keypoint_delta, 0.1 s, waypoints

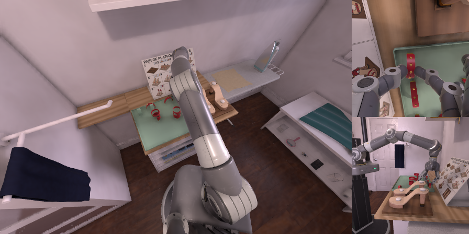R 33 682 719, 2 100 -5, 30 -5 -95, 10, tips 0 -17 175, 30 100 174, 0 16 178, -30 99 174. Camera 757, 0 82 57, 100 0 0

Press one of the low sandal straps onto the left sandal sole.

R508477497503500491497502510t500513495i500498501m500481492r500496502
